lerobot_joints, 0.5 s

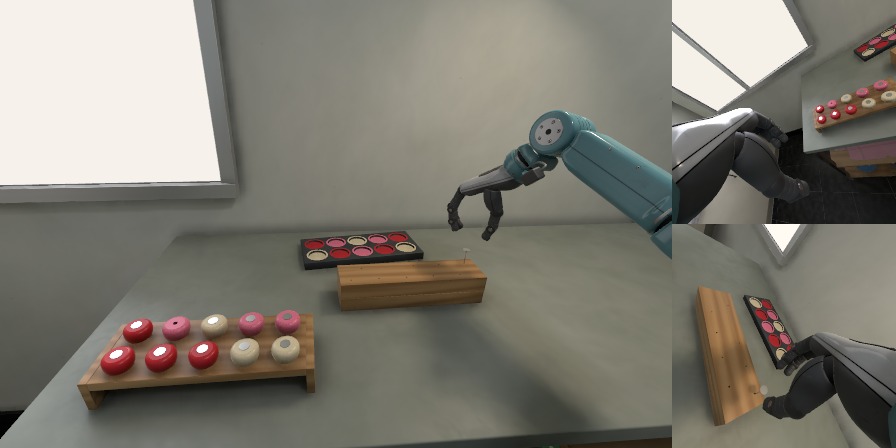R joints 105 80 -66 67 93 -77 -21, 538 -600 143, 0 0 -100, 99 12 0, 45, tips 15 17 124, 24 77 125, 7 77 125. L joints 153 35 -82 111 104 -100 78, 423 115 327, 0 0 -100, -100 0 0, 66, tips 15 -7 124, 21 -87 126, 4 -87 125. Torso joints 171. Base. Head -34 24. Camera 207 -51 417, 76 -50 -41, -55 -83 0
{"right_j1.pos": 105.0, "right_j2.pos": 79.8, "right_j3.pos": -66.1, "right_j4.pos": 66.8, "right_j5.pos": 93.2, "right_j6.pos": -77.1, "right_j7.pos": -20.6, "right_grip.pos": 47, "right_thumb_x.pos": 15.2, "right_thumb_y.pos": 16.7, "right_thumb_z.pos": 124.4, "right_index_x.pos": 24.0, "right_index_y.pos": 76.8, "right_index_z.pos": 125.3, "right_middle_x.pos": 6.7, "right_middle_y.pos": 76.9, "right_middle_z.pos": 125.1, "left_j1.pos": 153.2, "left_j2.pos": 35.2, "left_j3.pos": -81.8, "left_j4.pos": 111.0, "left_j5.pos": 104.0, "left_j6.pos": -100.2, "left_j7.pos": 77.8, "left_grip.pos": 68, "left_thumb_x.pos": 15.1, "left_thumb_y.pos": -6.5, "left_thumb_z.pos": 124.5, "left_index_x.pos": 21.0, "left_index_y.pos": -87.0, "left_index_z.pos": 125.6, "left_middle_x.pos": 4.2, "left_middle_y.pos": -87.3, "left_middle_z.pos": 125.3, "t1.pos": 171.4, "forward.pos": 0.0, "left.pos": 0.0, "turn_left.pos": 0.0, "pan.pos": -33.6, "tilt.pos": 24.4}

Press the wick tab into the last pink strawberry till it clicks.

{"right_j1.pos": 100.3, "right_j2.pos": 81.7, "right_j3.pos": -67.3, "right_j4.pos": 69.3, "right_j5.pos": 95.3, "right_j6.pos": -71.7, "right_j7.pos": -20.5, "right_grip.pos": 22, "right_thumb_x.pos": 15.2, "right_thumb_y.pos": 29.5, "right_thumb_z.pos": 124.4, "right_index_x.pos": 24.0, "right_index_y.pos": 63.9, "right_index_z.pos": 125.3, "right_middle_x.pos": 6.7, "right_middle_y.pos": 64.0, "right_middle_z.pos": 125.1, "left_j1.pos": 153.2, "left_j2.pos": 35.2, "left_j3.pos": -81.8, "left_j4.pos": 111.0, "left_j5.pos": 104.0, "left_j6.pos": -100.2, "left_j7.pos": 77.8, "left_grip.pos": 68, "left_thumb_x.pos": 14.4, "left_thumb_y.pos": -6.2, "left_thumb_z.pos": 124.5, "left_index_x.pos": 21.0, "left_index_y.pos": -86.6, "left_index_z.pos": 125.6, "left_middle_x.pos": 4.2, "left_middle_y.pos": -87.8, "left_middle_z.pos": 125.3, "t1.pos": 171.4, "forward.pos": 0.0, "left.pos": 0.0, "turn_left.pos": 0.0, "pan.pos": -33.6, "tilt.pos": 24.4}
